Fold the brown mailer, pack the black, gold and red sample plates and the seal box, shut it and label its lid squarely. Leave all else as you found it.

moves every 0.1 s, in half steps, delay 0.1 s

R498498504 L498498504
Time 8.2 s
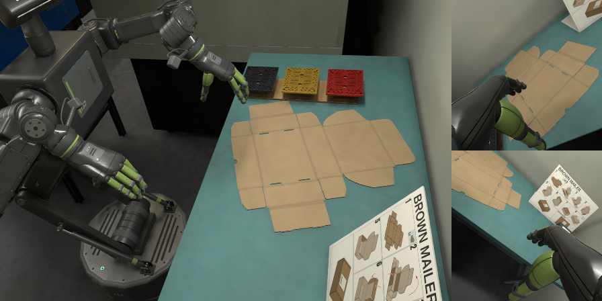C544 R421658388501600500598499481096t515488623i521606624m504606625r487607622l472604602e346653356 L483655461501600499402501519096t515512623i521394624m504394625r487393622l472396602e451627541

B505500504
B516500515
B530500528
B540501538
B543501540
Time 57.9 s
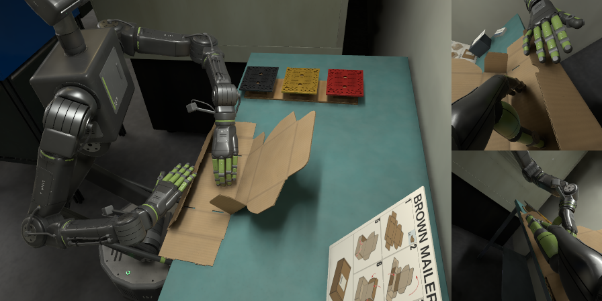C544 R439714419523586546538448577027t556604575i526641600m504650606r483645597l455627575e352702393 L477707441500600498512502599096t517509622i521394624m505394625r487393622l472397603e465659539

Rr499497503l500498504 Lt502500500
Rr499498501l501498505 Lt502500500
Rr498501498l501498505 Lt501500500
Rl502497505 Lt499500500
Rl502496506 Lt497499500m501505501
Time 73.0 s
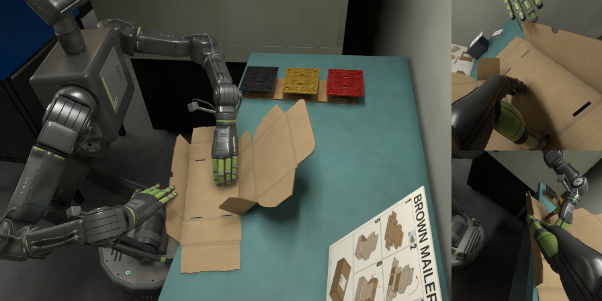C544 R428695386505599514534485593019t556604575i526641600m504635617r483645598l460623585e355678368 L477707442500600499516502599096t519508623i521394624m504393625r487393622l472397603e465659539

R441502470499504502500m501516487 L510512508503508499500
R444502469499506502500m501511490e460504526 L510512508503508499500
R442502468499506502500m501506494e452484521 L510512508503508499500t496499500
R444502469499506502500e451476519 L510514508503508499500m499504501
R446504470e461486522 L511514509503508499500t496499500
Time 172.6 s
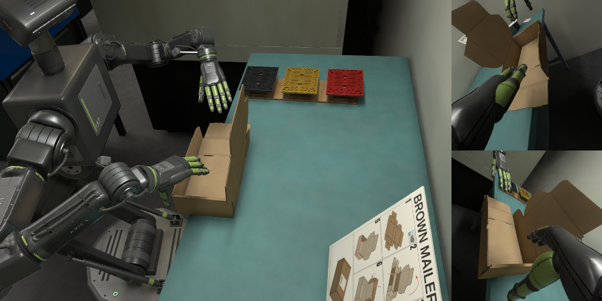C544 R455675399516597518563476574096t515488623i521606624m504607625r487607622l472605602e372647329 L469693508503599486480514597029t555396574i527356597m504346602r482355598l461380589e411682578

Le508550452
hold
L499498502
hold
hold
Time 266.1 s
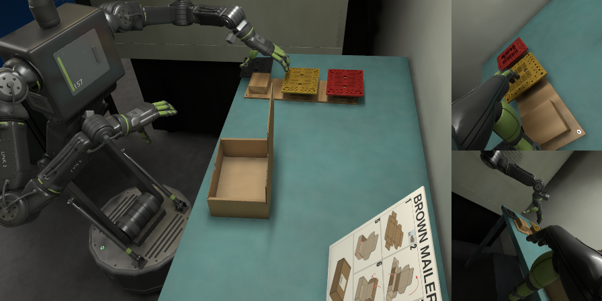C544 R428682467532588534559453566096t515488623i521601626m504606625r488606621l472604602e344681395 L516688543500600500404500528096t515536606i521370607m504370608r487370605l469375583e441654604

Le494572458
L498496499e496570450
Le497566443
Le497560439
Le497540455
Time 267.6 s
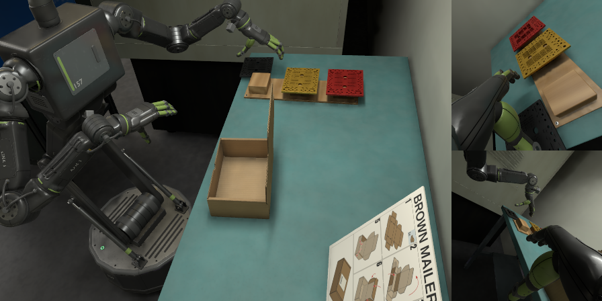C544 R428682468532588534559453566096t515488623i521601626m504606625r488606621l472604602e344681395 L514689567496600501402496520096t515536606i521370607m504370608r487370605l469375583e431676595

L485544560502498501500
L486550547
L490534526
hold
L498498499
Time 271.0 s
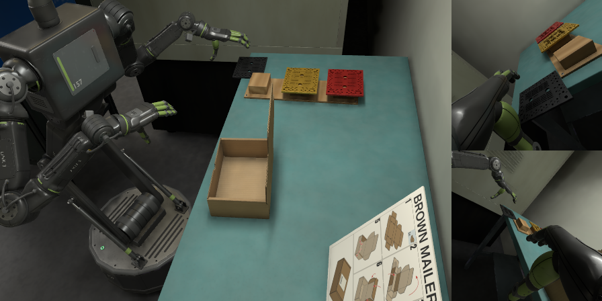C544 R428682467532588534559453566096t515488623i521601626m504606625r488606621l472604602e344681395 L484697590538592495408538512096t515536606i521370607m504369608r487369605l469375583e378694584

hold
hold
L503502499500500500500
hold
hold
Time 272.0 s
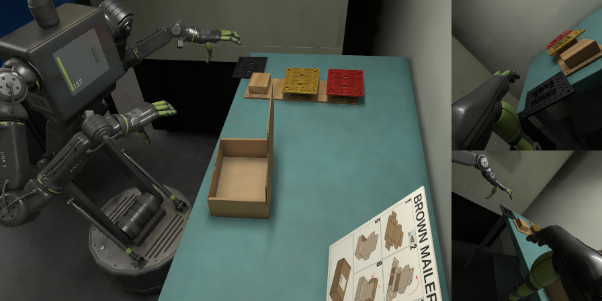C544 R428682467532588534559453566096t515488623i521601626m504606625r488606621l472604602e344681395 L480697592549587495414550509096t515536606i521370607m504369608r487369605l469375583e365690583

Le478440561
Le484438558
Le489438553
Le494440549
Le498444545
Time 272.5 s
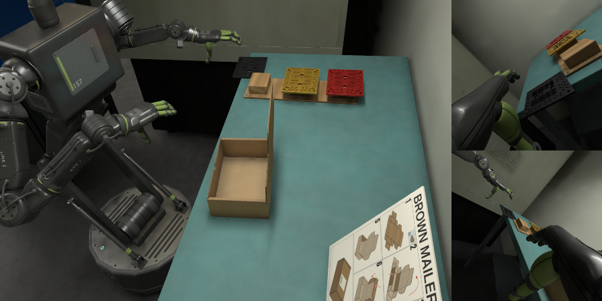C544 R428682468532588534559453566096t515488623i521601626m504606625r488606621l472604602e344681395 L480697593549587495414550509096t515536606i521370607m504369608r487369605l469375583e360673600

L500498496499500497500t500497503i500503503m500504504r500504503l501502503e500450537
L499502493498500487500t500490509i500512510m500512510r500512510l503509510
L496510491498500474500t500488510i500512510m500512510r500512510
L494516490500498468500t500490507i500513509m500513509r500512509l502510510
L494516490498496467500t500493504i500513508m500513508r500513508l500510508
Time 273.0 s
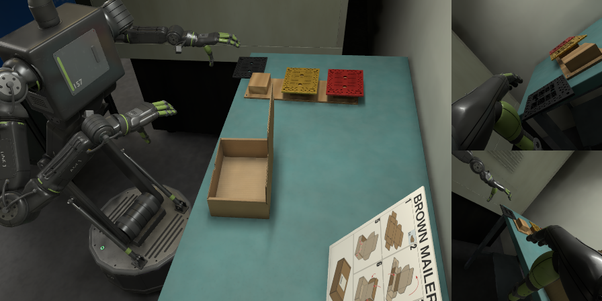C544 R428682468532588534559453566096t515488623i521601626m504606625r488606621l472604602e344681395 L480699591560580494421561508096t515526615i521381617m504380618r487381614l472383593e358665605

L494518490498496467500i500513507m500513506r500513506l500511508
L494520490498498467500t500496502i500512505m500512504r500512504l500510507
L495518488499498465500t500496503i500512503m500511502r500511501l500510506
L497518489499496465500t500493504m500512501r500513500
L497518489498496467500t500492504i500513500m500512500r500512500l500506503
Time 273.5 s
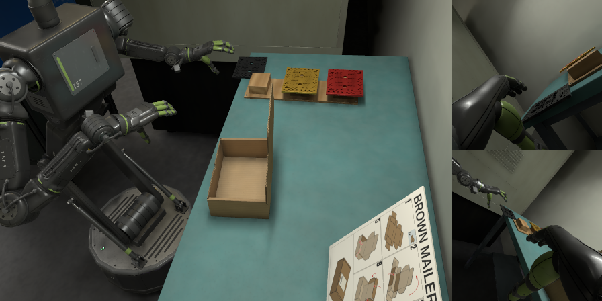C544 R428682468532588534559453566096t515488623i521601626m504606625r488606621l472604602e344681395 L479703589583556495444583505096t515518620i521401625m504400625r487400621l472400604e355670599

L497518489498498467500t500488504i500511500m500512500r500513500
L497518489498498467500t500488503i500511500m500512500r500513500
L497518489498498467500t500491501i500512500m500512500r500512500l501507503
L498518487498498467500t500488500i500512500m500512500r500510500
L500518488498498467500t500490500i500505500m500505500r500505500l501508502
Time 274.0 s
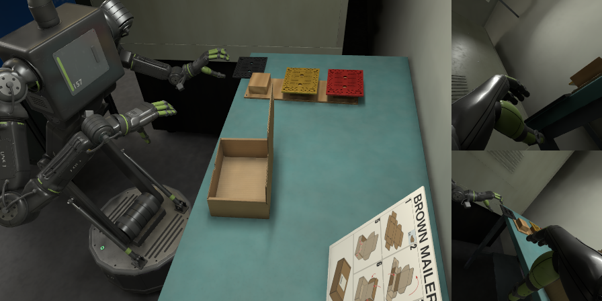C544 R428682468532588534559453566096t515488623i521601626m504606625r488606621l472604602e344681395 L478707587596527497473596502068t515502625i521419626m504420625r487421621l472407608e360680593

L499512493499498477500t500489500i500504500m500504500r500503500l500511501
L500504496t500489500m500502500l500512500
Lt500490500l500505500
Lt500499500i500502500l500504500
Lt501487498i500509498m500504499
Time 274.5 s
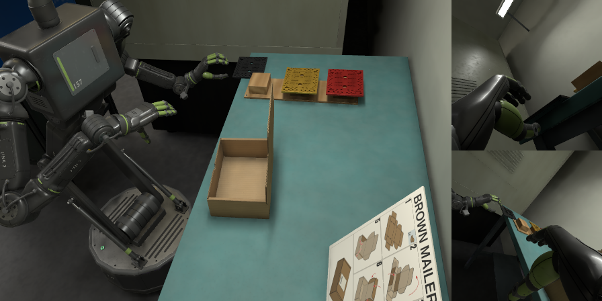C544 R428682467532588534559453566096t515488623i521601626m504606625r488606621l472604602e344681395 L478709585599514498486599501045t515486625i521425626m504426625r487425621l473421609e365687588

Lt500495500i500501500m500501500
L500500500t500497500i500499500
L502500501t499501501i500495501
Lm500499500
Li500499500
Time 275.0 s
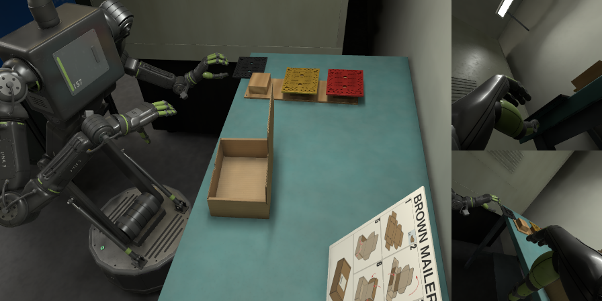C544 R428682467532588534559453566096t515488623i521601626m504606625r488606621l472604602e344681395 L479709585599514498486599501039t515481625i521427625m504427625r487425621l473423609e366687589

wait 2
L524498497t500497499i500501500r500506500l500505500
L548500497t501486497i500506499m500503499
L557500497t500496500i500504500m500505500r500504500l500503500
L551500498t501489497i500506499m500503499l500501500
L542498498t502475491i499513496m500507498
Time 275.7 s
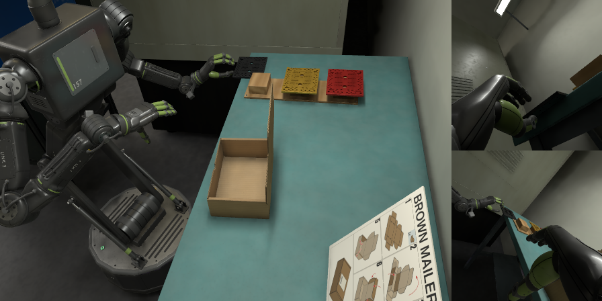C544 R428682467532588534559453566096t515488623i521601626m504606625r488606621l472604602e344681395 L487709585599514498486599501027t516472623i521430625m504429625r487430621l473428609e372689589

L530496499t500497500i500502500m500501500
L515498497t499512503i500496501
Lt498520505i501492503
Li500496501m500499501
Lt500503501
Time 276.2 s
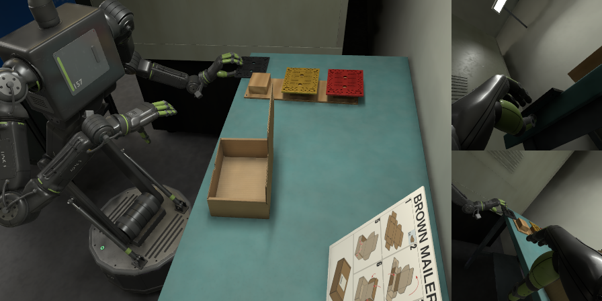C544 R428682468532588534559453566096t515488623i521601626m504606625r488606621l472604602e344681395 L494709585599514498486599501026t515473624i521432625m504431625r487430621l472428610e378691588

L500498500t500499500
hold
Lt500492500i500505500m500505500r500505500l500505500
Lt500493500
Lt500494500i500505500m500505500r500505500l500505500
Lt500494500i500505500m500505500r500505500l500506500
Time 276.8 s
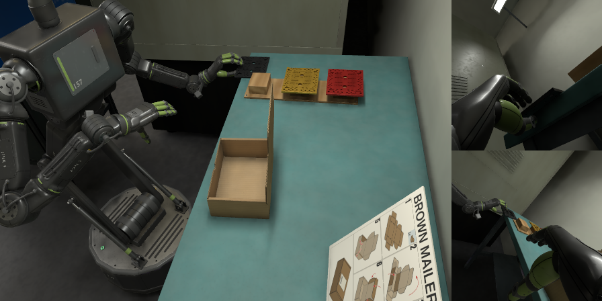C544 R428682467532588534559453566096t515488623i521601626m504606625r488606621l472604602e344681395 L494709585599514498486599501022t515471625i521434625m504435625r487434621l472432610e378691588

Lt500494500i500505500m500505500r500505500l500506500
Lt500494500i500505500m500506500r500505500l500506500
Lt500494500i500505500m500506500r500505500l500506500
Lt500499500i500505500m500506500r500505500l500506500
Li500506500m500506500r500505500l500506500
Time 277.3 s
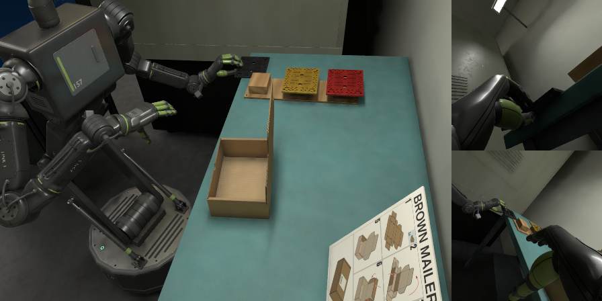C544 R428682467532588534559453566096t515488623i521601626m504606625r488606621l472604602e344681395 L494709585599514498486599501007t515464625i521442626m504443626r487442622l472441610e378691588

Lt500500499i500506500m500501499r500505500
Lt501489496i500504498m500503498r500506500l501505500
Lt503471488i499511494m500507496
Lt506458478i499519490m501511495r501506497
Lt507455473i499522488m501513493r502509496
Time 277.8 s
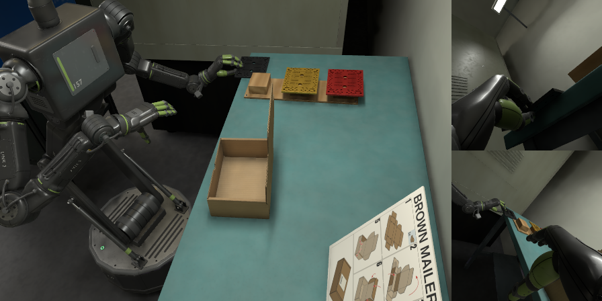C544 R428682467532588534559453566096t515488623i521601626m504606625r488606621l472604602e344681395 L494709585599514498486599501002t515464624i521446625m504446625r487447623l472449610e378691588

hold
Lt507457474
Li500522489
Lm501512494
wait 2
L498494499
L498492499
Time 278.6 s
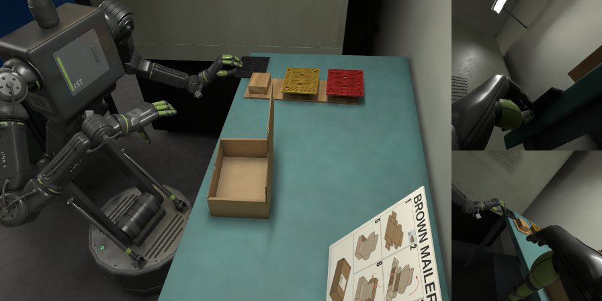C544 R428682467532588534559453566096t515488623i521601626m504606625r488606621l472604602e344681395 L494709585599514498486599501001t515462624i520446625m502446625r487447623l473449610e378691588

L499492497
L501490498
L501486498
L501482498
L503478499
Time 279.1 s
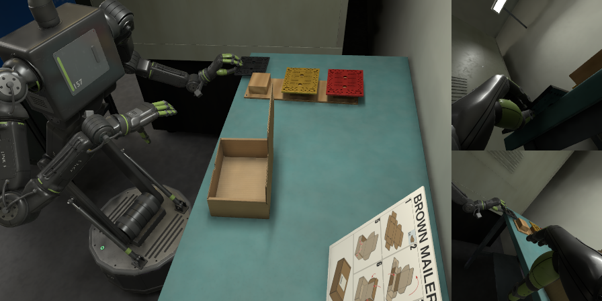C544 R428682467532588534559453566096t515488623i521601626m504606625r488606621l472604602e344681395 L494707585599514498486599501000t516462624i520446625m502447625r488449622l473449610e377691589

L503476499498500499500
L502476496
L501480498t504458475i499524487r501507496
hold
hold
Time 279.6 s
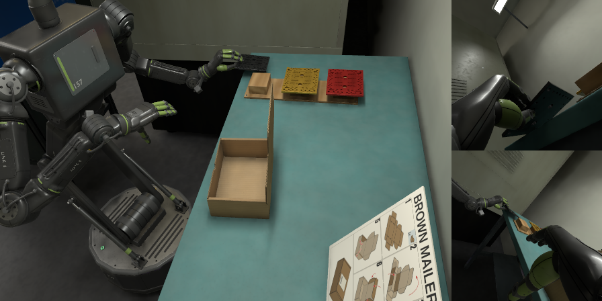C544 R428682468532588534559453566096t515488623i521601626m504606625r488606621l472604602e344681395 L495702585599514498486599500000t516461624i520445625m502447625r488450622l473449610e376690589

hold
L503486495505500496500
L507476492509500491500
L508470493510500490500
L507472492510502490500t502460476i499526486
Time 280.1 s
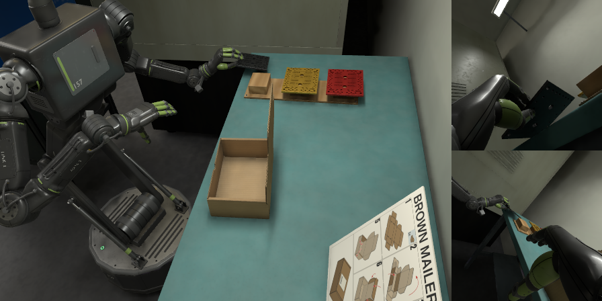C544 R428682468532588534559453566096t515488623i521601626m504606625r488606621l472604602e344681395 L495700584599511498489599504000t516460624i520444626m502447625r488450621l473449610e376690590

L508472490510502490500
L508472490509500487500t501462477i499529485m503512493
L507470492509500487500
L507474492510502490500
L503482495t499462477m499511494
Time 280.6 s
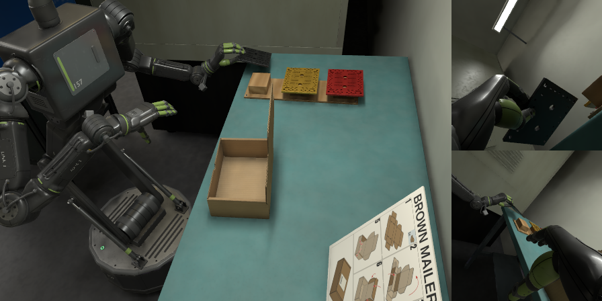C544 R428682468532588534559453566096t515488623i521601626m504606625r488606621l472604602e344681395 L498693583600502498498599513000t518459623i520443626m506446625r488450621l473449610e380690591

L501492498502500496500
L498496499
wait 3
Lt498462478m499512494
L497496496
hold
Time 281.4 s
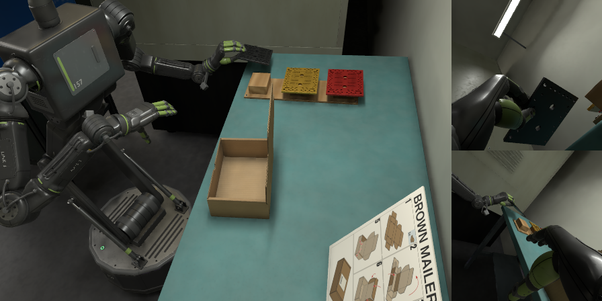C544 R428682468532588534559453566096t515488623i521601626m504606625r488606621l472604602e344681395 L498691582600499498501599516000t518459623i520443626m506446626r488450621l473449610e381690591

hold
hold
L501480482
L501466464t497463478
L500464454
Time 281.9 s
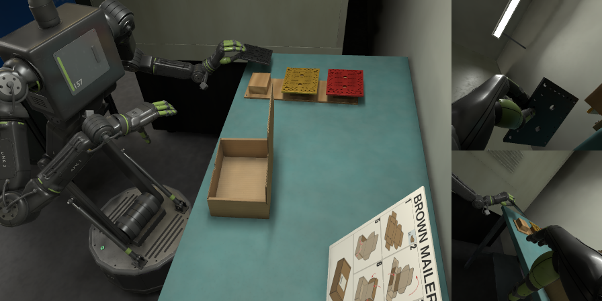C544 R428682468532588534559453566096t515488623i521601626m504606625r488606621l472604602e344681395 L499688580600499498501599516000t517459623i520443626m506446626r488450621l473449610e380690591

L500470450
L499482444
L495492438
L495498435
L495498435t496463479i498530484m499512493
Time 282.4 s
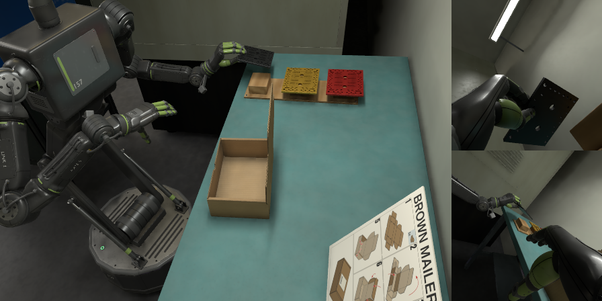C544 R428682467532588534559453566096t515488623i521601626m504606625r488606621l472604602e344681395 L498684565600499498501599516000t517459623i520443626m506446626r488450621l473449610e378694584

L496498436
L494502440
L495508451
L497516464e506504489
L499524477e512498507
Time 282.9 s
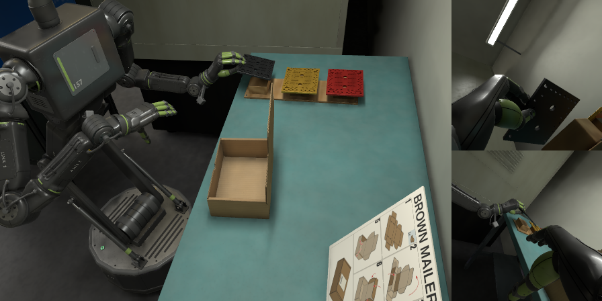C544 R428682467532588534559453566096t515488623i521601626m504606625r488606621l472604602e344681395 L497686550600499498501599516000t516460624i521443626m503446626r488449621l473449610e377698575

L500528488500500500500t496463479i497529485r501508496e513496514
L498526495498500504500e507498513
L499522497496500507500e501498507
L498520499494498511500e494500499
L498518499494498511500
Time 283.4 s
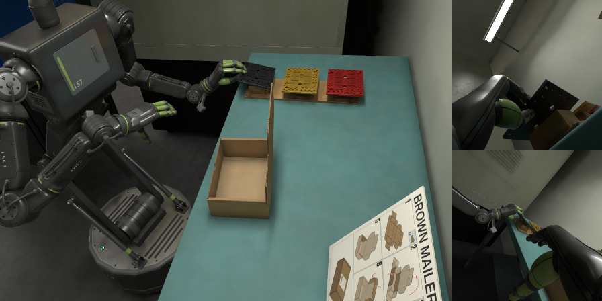C544 R428682467532588534559453566096t515488623i521601626m504606625r488606621l472604602e344681395 L497693547600503498497599514000t516460624i522444626m503447625r487449621l473449610e380698577

L498518499494498511500i497527485r502509495
L500518500497498510500t497460477i497526486e496498500
L500512500497500505500e499498506
L500504500498500504500e500498504
L500500500499500502500e497500501
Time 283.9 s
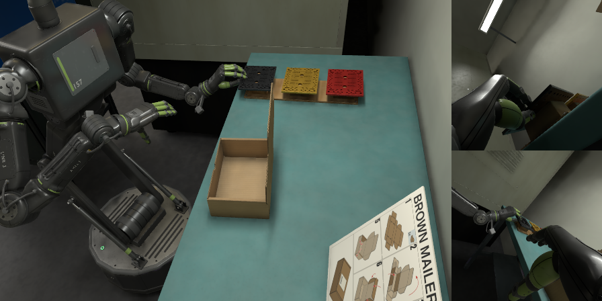C544 R428682467532588534559453566096t515488623i521601626m504606625r488606621l472604602e344681395 L497698547599511499489599510000t515462625i521446625m503447625r486450621l473449610e378698576

hold
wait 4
L501498503
hold
hold
Lm501510495
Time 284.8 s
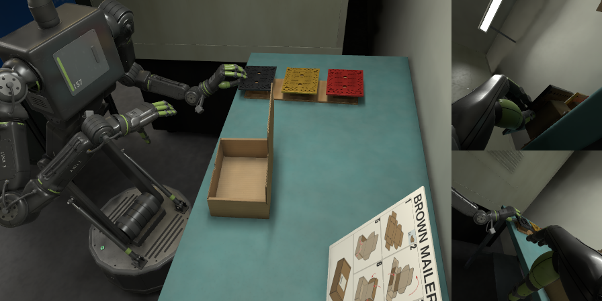C544 R428682467532588534559453566096t515488623i521601626m504606625r488606621l472604602e344681395 L497698547599511499489599510001t515462625i521446625m503447625r486450621l473449610e378698576

hold
Lt497477491i499513495m501505498r502504498
Lt501500500i500501500m501500500r500501500
Lt500502500i500498500m500498500r500498500l500498500
Lt499503500i500496500m500496500r499495500l500495500
Lt499508499i500489500m500489500r499489500l500487500
Lt499508499i499490500r501490500l500484500
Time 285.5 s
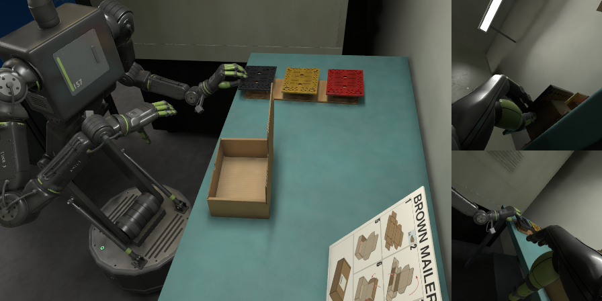C544 R428682467532588534559453566096t515488623i521601626m504606625r488606621l472604602e344681395 L497698547599511499489599510008t515466625i522443625m503444625r486446621l473446610e378698576

Lt500505499i499494500r501490500l499490500
Lt500501500l500495499
Lt501499500
hold
Lt500499500
hold
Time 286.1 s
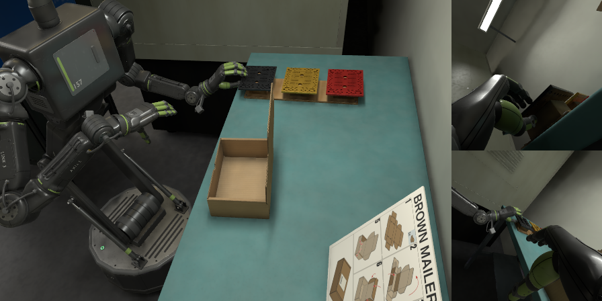C544 R428682467532588534559453566096t515488623i521601626m504606625r488606621l472604602e344681395 L497698547599511499489599510021t515472624i521435625m504435625r487434621l473433609e378698576

hold
L478496502500502500500t500512500i500488500m500488500r501488500l500489500
L456494505500504500500t500524500i500476500m500476500r501476500l499477500
L445494509500504500500t500533500i500467500m500469500r501474502l499474497e459474530
L450488509499506502500t500534497i500465495m500464497r500470498l500475492e463470534
L469464510496512507500t500530492i500470489m500466490r500464488l499473484e470466543
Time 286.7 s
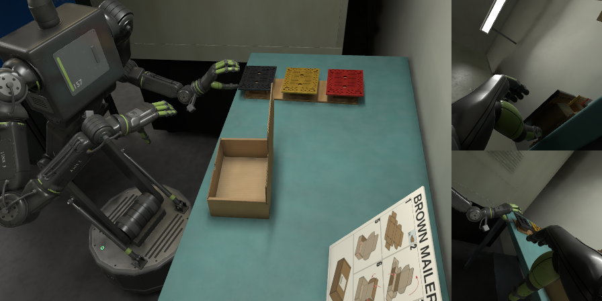C544 R428682467532588534559453566096t515488623i521601626m504606625r488606621l472604602e344681395 L488697548599512496489599511079t515500625i521405626m504407626r488408623l472407608e372694580

L491438511494518515500t501529484i500472483m501473486r500468484l498471477e478460552
L509424509492522523500t500521485l498481483
L518422508492522527500t498513489i500489491m500489491r500490492
L531436501497516530500t500505495l499497497
L543454496503508531500r500497498
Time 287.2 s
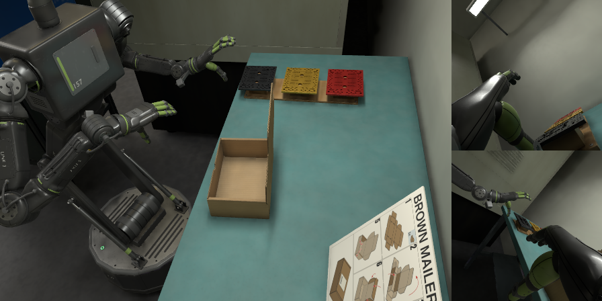C544 R428682468532588534559453566096t515488623i521601626m504606625r488606621l472604602e344681395 L488681550593530478471595508096t514536607i521371608m504372610r488371606l469376585e367685592

L550468491506502531500e532580388
L550478489508498532500e560584371
L554482489508496534500e591562397
L558484493509496537500l500499499e615536445
L554488493510496540500e620514486
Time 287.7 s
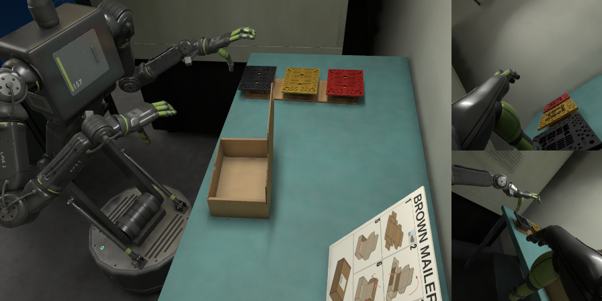C544 R428682467532588534559453566096t515488623i521601626m504606625r488606621l472604602e344681395 L502674548579558480444581514096t516536606i521371607m504370608r488369604l469376584e381701569

L544496495511498543500e614500504
L532506492511498543500e603490509
L519518490511500543500
L515524490511500543500
L514524492511500543500
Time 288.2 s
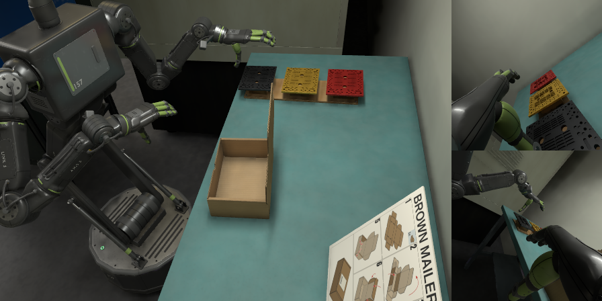C544 R428682467532588534559453566096t515488623i521601626m504606625r488606621l472604602e344681395 L510677546550586488417552520096t516536606i521371607m504370608r488369604l469375583e410700570

L512526491510502544500
L513526489510502544500
L515526490511502543500
L515526490511502543500
L509520491509500533500
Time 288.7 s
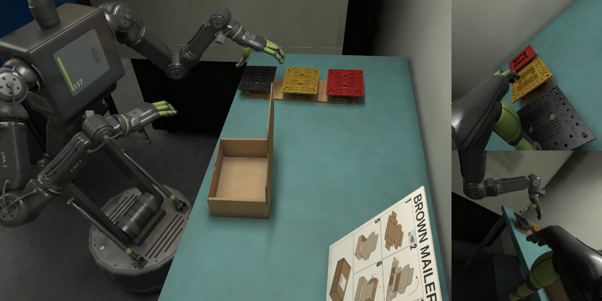C544 R428682467532588534559453566096t515488623i521601626m504606625r488606621l472604602e344681395 L513686544511599497404511524096t516536606i521371607m504370608r488369604l469375583e430692572

L502506496506500515500
L497498501501500503500
hold
hold
hold
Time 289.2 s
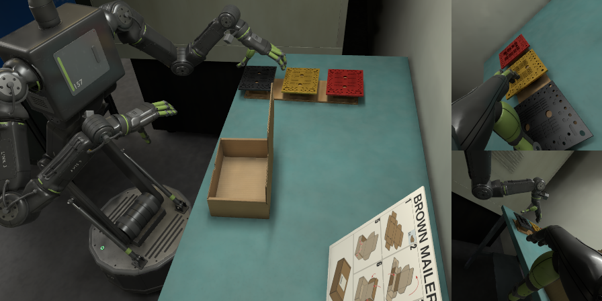C544 R428682467532588534559453566096t515488623i521601626m504606625r488606621l472604602e344681395 L514688544500600500403500524096t516536606i521371607m504370608r488369604l469375583e437688572

hold
L496498498
L496496498
hold
hold
hold
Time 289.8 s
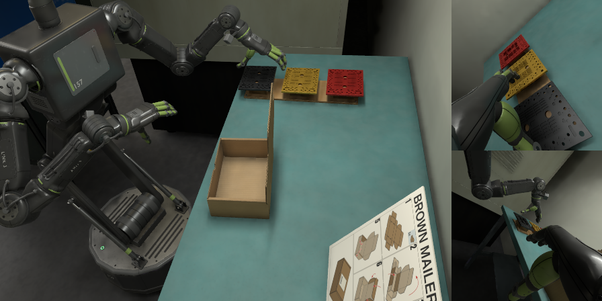C544 R428682467532588534559453566096t515488623i521601626m504606625r488606621l472604602e344681395 L514688544500600500403500525096t516536606i521371607m504370608r488369604l469375583e437688572

L486514501494500494500
L476532503490498490500
L474538506490496490500
L479534505492496493500
L487530502495498497500
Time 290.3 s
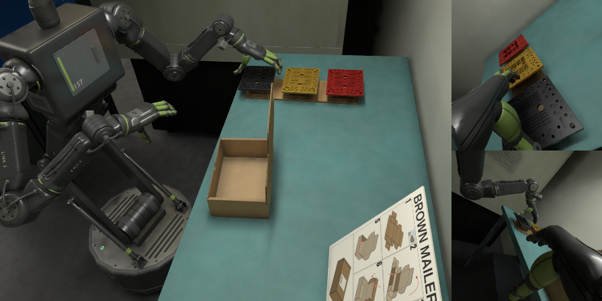C544 R428682467532588534559453566096t515488623i521601626m504606625r488606621l472604602e344681395 L510695544506600494403507523096t516536606i521371607m504370608r488369604l469375583e428693572

L494528499498500499500
L498526499
L498524499
L497514501
hold
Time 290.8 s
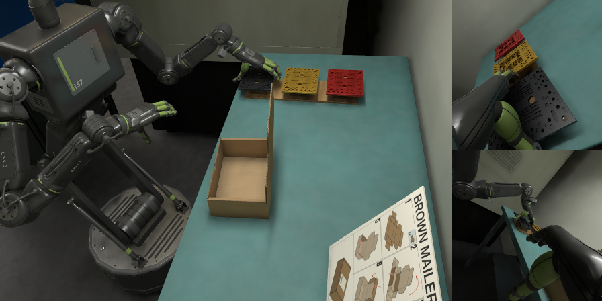C544 R428682467532588534559453566096t515488623i521601626m504606625r488606621l472604602e344681395 L509702544507599492403508522096t516537606i521371607m504370608r488369604l469375583e421696571

L498500499t499500500
hold
Li500506505m500506505r500507506l502505506
Li500512510m500512510r500513510l503510511
Li500511509r500513510l502511511
Li500509507m500511509r500512508l501511509
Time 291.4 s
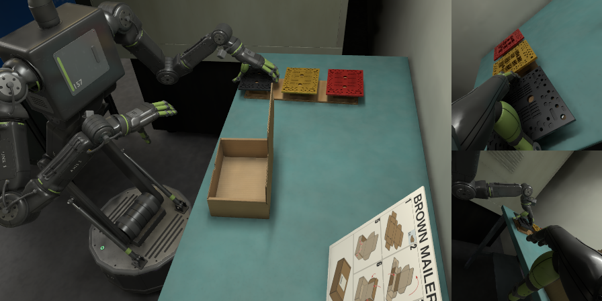C544 R428682467532588534559453566096t515488623i521601626m504606625r488606621l472604602e344681395 L509702544507599492403508522096t515537606i521377613m504378615r488378612l471382591e421697571

Lt500494505i500504502m500499499r500501500l500502502
Lt500481512i500511504m500502498r500503501
Lt501468517i499519506m500506499r500505502
Lt501465515i499521507m500510501r500505502
Lt500466513i499525509m500514504r500506503l500502502
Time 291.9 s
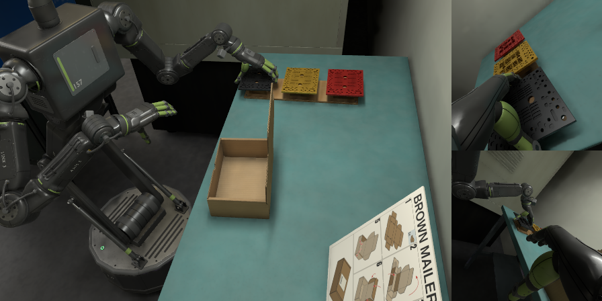C544 R428682467532588534559453566096t515488623i521601626m504606625r488606621l472604602e344681395 L509702544507599492403509522096t516529613i521380615m504382617r488380614l471386595e421696571

Lt500467511i500527509m500515504r500507503l500504503
Lt499468510i500527509m500515505r501507503
hold
hold
L495506502t499471508i499526508m501514503r500506502
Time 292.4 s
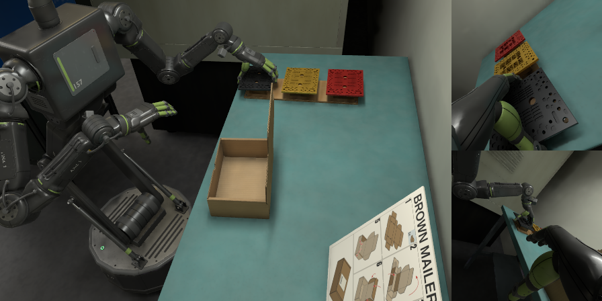C544 R428682467532588534559453566096t515488623i521601626m504606625r488606621l472604602e344681395 L510701544507599492403508522096t516520618i521383616m504385619r488383615l472390598e422696572

L496504500
L496502500
L496500500t498474507i500526508r501505502
L494496499
L496490500t498475507m500513503r501505502
L496484500
